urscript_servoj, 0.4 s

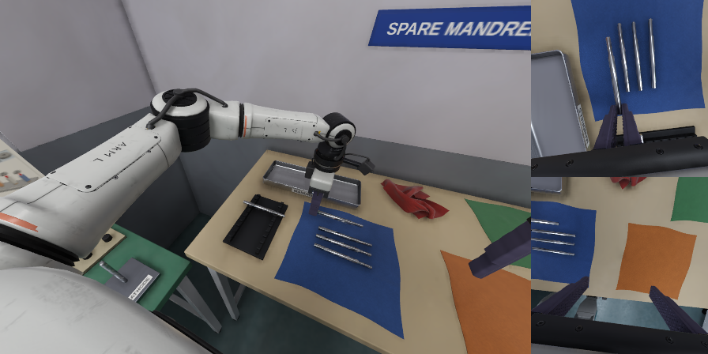R joints 114 62 -98 110 -75 99 -132, 411 -299 1029, 0 0 -100, 0 -100 0, 128. L joints 97 12 -104 71 -79 81 -32, 532 50 904, 0 0 -100, -100 -2 0, 11. Torso joints 351. Base. Head 25 40. Camera 147 36 1330, 69 32 -64, 42 -91 0
servoj([1.9846, 1.0879, -1.7078, 1.9229, -1.3117, 1.7212, -2.2999]) # right
rq_move(0) # right
servoj([1.6927, 0.2107, -1.8143, 1.2366, -1.3837, 1.4127, -0.5535]) # left
rq_move(233) # left
set_torso([0.351])
set_base([0.000, 0.000, 0.0000])
set_head([0.4355, 0.6973])

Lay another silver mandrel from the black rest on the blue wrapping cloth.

servoj([1.9852, 1.0883, -1.7072, 1.9230, -1.3108, 1.7211, -2.2999]) # right
servoj([1.6337, 0.1000, -1.8223, 1.1294, -1.4069, 1.3769, -0.5449]) # left
rq_move(255) # left
set_base([0.000, 0.000, 0.0003])
